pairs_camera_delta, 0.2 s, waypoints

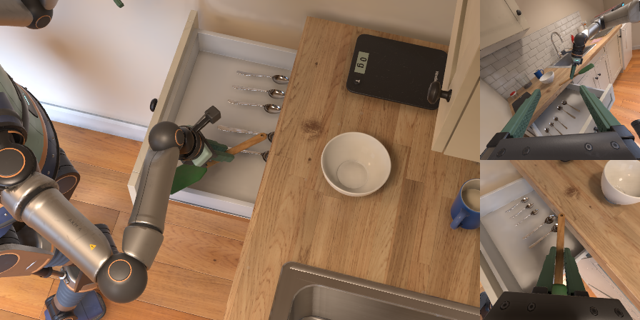R -32 -15 1732, 48 11 87, 54 75 -39, 16. L -225 -367 1711, 61 78 -16, -78 62 9, 80. Camera 1740, 0 -46 -89

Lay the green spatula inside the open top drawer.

R: position x=-17 y=-14 z=+35 rotation rx=-0.2 ry=+3.0 rz=+9.2 grip=-15 | L: position x=+0 y=+0 z=+0
